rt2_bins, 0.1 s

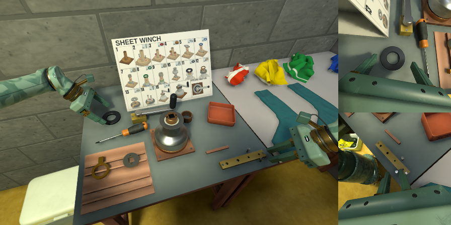R 469 -292 840, 8 57 -82, 99 -14 -1, 24. L 613 319 822, 12 -56 -82, -98 -21 0, 92. Base. Head 6 46. Camera 179 8 1296, 70 7 -72, 10 -100 0

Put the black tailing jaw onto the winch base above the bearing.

0 128 128 128 128 128 128 200 130 125 126 128 128 128 41 128 128 128 128 128
